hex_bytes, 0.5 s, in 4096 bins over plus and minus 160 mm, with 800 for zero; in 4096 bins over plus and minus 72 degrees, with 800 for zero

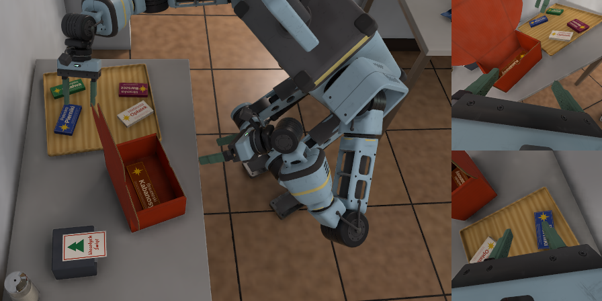R -294 1127 923, 0 82 -57, -100 0 1, 61. L 85 1070 741, -82 57 11, 41 42 81, 110. Base. Camera 1221, 9 82 57, 99 -11 0

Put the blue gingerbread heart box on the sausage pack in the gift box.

6949EB77E7B180087965A800800800800800800000800800800
